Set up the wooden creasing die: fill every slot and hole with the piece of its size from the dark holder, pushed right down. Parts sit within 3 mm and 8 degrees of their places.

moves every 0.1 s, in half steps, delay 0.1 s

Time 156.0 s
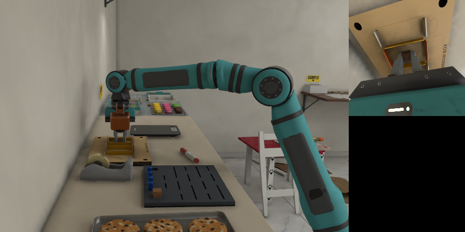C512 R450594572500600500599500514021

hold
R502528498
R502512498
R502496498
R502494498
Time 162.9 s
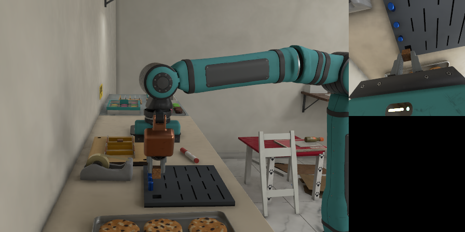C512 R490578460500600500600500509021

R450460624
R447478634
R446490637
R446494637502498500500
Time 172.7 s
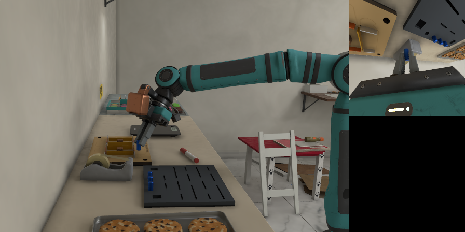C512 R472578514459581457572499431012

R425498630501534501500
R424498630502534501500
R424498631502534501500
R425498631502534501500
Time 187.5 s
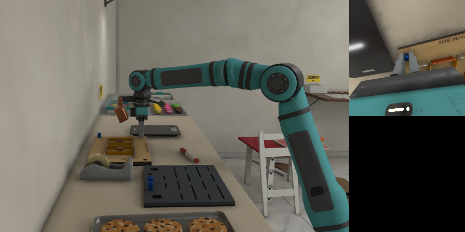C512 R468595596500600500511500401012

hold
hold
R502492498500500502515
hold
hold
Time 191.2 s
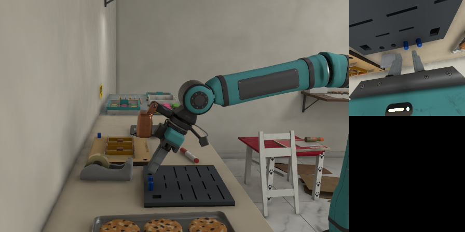C512 R485585476450587495511500401027

hold
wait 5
R502498502
hold
hold
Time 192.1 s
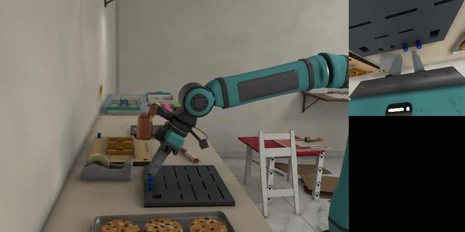C512 R485586476450587494511500401027

hold
hold
R500512500
R500526500
R500538500
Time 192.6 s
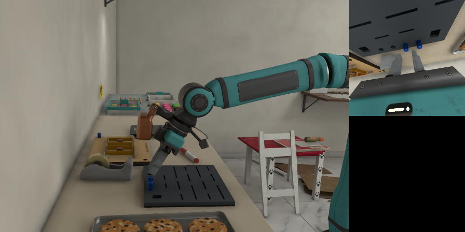C512 R485587476450587494511500401027

R502538500
R502528500
R502520500
hold
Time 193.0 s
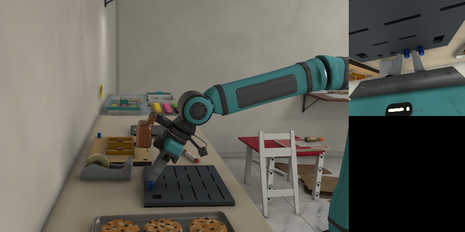C512 R485592476450587494511500401027

hold
hold
R502498500500500500473
hold
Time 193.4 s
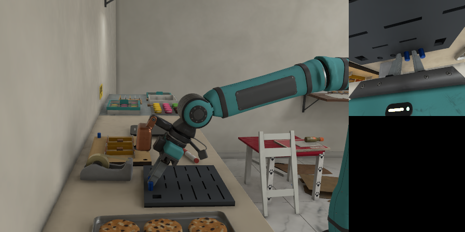C512 R485594476450587494511500401027

hold
hold
R502494500
R502484500
R502468500
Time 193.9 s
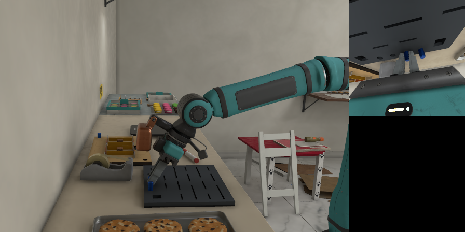C512 R485594476450587494511500401012

R502440502
R497412506
R482392520
R460388538
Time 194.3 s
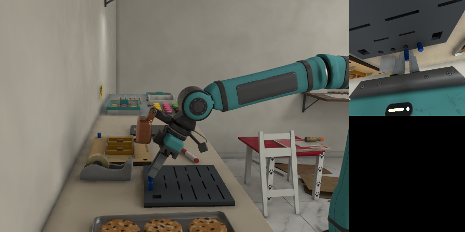C512 R485587476450587494511500401012

R433410561
R411438581
R397466593
R390482601502500502500
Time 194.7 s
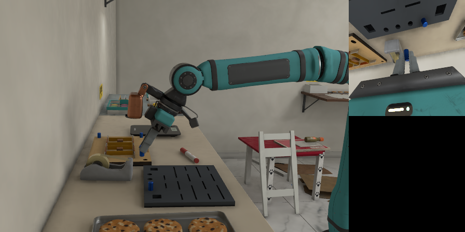C512 R477572484451587494511499401012

R390490603
R390496603
R390500602
R390506602
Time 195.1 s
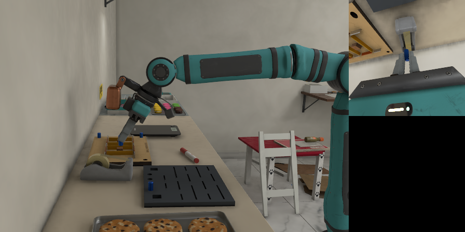C512 R459570499450587494511500401012

R395520597
R401538590
R426558568
R450570547
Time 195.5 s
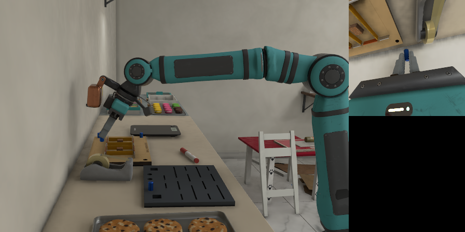C512 R443573514450587494511500401012

R475564523
R491550509
R500528502
hold
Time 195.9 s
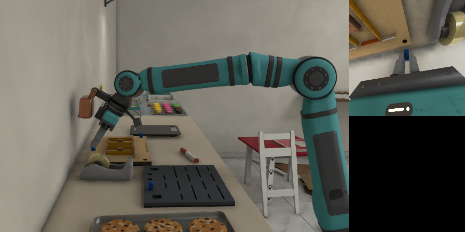C512 R436583520450586495511500401012

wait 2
R502498500
hold
R502500500
R502508498
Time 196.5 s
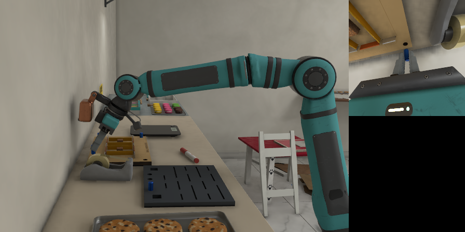C512 R436585520450586495511500401012

R504518498
R502526498
R502530500
R502532500
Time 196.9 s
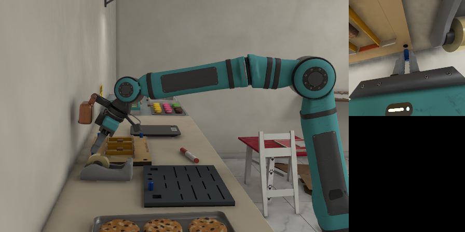C512 R436588520450586495511500401012

R502532500
R502528498
R500526498
R498530498
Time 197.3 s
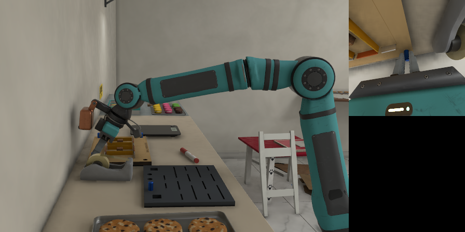C512 R436592520449586495511500401012

R498532500
R498528500
R498522500
R500510500
R504500500
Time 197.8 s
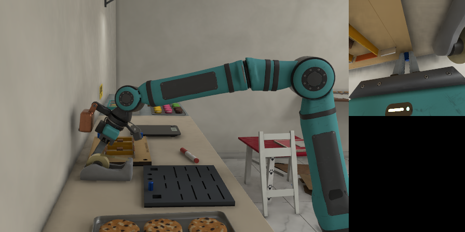C512 R436594520449586495511500401012

R504498500
hold
hold
hold
R504498500500500500515
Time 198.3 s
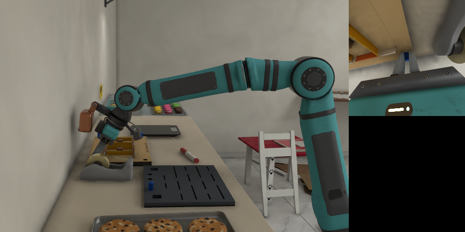C512 R436594520450586495511500401012

hold
hold
hold
R502492498
R502482498
